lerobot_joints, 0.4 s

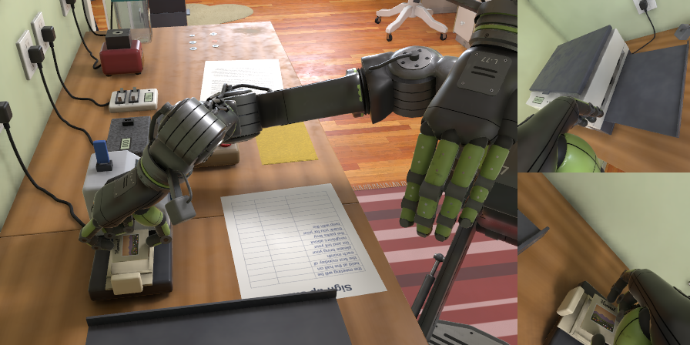R joints 71 53 -49 94 37 -112 58, 538 -433 77, -14 -12 -98, 70 -71 -1, 28, tips 17 18 107, 16 77 107, 6 45 64, -10 42 57, -22 41 53. L joints 128 10 -81 94 91 -98 84, 423 -64 276, 1 0 -100, -100 0 -1, 96, tips 15 12 123, 21 -106 124, 4 -106 125, -13 -107 122, -28 -104 102. Torso joints 310. Camera 852 42 577, -65 -50 -57, -60 80 -1
{"right_j1.pos": 71.3, "right_j2.pos": 53.1, "right_j3.pos": -49.4, "right_j4.pos": 93.9, "right_j5.pos": 37.1, "right_j6.pos": -111.9, "right_j7.pos": 58.5, "right_grip.pos": 29, "right_thumb_x.pos": 16.7, "right_thumb_y.pos": 17.8, "right_thumb_z.pos": 106.8, "right_index_x.pos": 16.4, "right_index_y.pos": 77.1, "right_index_z.pos": 107.5, "right_middle_x.pos": 6.0, "right_middle_y.pos": 44.8, "right_middle_z.pos": 64.2, "right_ring_x.pos": -9.6, "right_ring_y.pos": 42.2, "right_ring_z.pos": 57.4, "right_little_x.pos": -21.5, "right_little_y.pos": 40.8, "right_little_z.pos": 52.6, "left_j1.pos": 128.0, "left_j2.pos": 9.7, "left_j3.pos": -81.3, "left_j4.pos": 93.6, "left_j5.pos": 90.5, "left_j6.pos": -98.5, "left_j7.pos": 84.5, "left_grip.pos": 100, "left_thumb_x.pos": 15.1, "left_thumb_y.pos": 12.0, "left_thumb_z.pos": 123.1, "left_index_x.pos": 21.1, "left_index_y.pos": -105.7, "left_index_z.pos": 124.2, "left_middle_x.pos": 4.0, "left_middle_y.pos": -106.2, "left_middle_z.pos": 125.3, "left_ring_x.pos": -12.5, "left_ring_y.pos": -106.9, "left_ring_z.pos": 121.5, "left_little_x.pos": -28.1, "left_little_y.pos": -104.4, "left_little_z.pos": 102.2, "t1.pos": 309.6}

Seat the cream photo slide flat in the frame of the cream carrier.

{"right_j1.pos": 70.6, "right_j2.pos": 53.7, "right_j3.pos": -49.3, "right_j4.pos": 94.2, "right_j5.pos": 37.0, "right_j6.pos": -110.8, "right_j7.pos": 58.4, "right_grip.pos": 13, "right_thumb_x.pos": 16.7, "right_thumb_y.pos": 21.7, "right_thumb_z.pos": 105.8, "right_index_x.pos": 17.0, "right_index_y.pos": 72.2, "right_index_z.pos": 106.4, "right_middle_x.pos": 6.0, "right_middle_y.pos": 44.4, "right_middle_z.pos": 64.5, "right_ring_x.pos": -9.7, "right_ring_y.pos": 42.4, "right_ring_z.pos": 57.3, "right_little_x.pos": -20.8, "right_little_y.pos": 40.7, "right_little_z.pos": 53.3, "left_j1.pos": 128.0, "left_j2.pos": 9.7, "left_j3.pos": -81.3, "left_j4.pos": 93.6, "left_j5.pos": 90.6, "left_j6.pos": -98.5, "left_j7.pos": 84.4, "left_grip.pos": 100, "left_thumb_x.pos": 15.1, "left_thumb_y.pos": 12.0, "left_thumb_z.pos": 123.1, "left_index_x.pos": 21.1, "left_index_y.pos": -105.7, "left_index_z.pos": 124.2, "left_middle_x.pos": 4.0, "left_middle_y.pos": -106.2, "left_middle_z.pos": 125.3, "left_ring_x.pos": -12.5, "left_ring_y.pos": -106.9, "left_ring_z.pos": 121.5, "left_little_x.pos": -28.1, "left_little_y.pos": -104.4, "left_little_z.pos": 102.2, "t1.pos": 309.6}
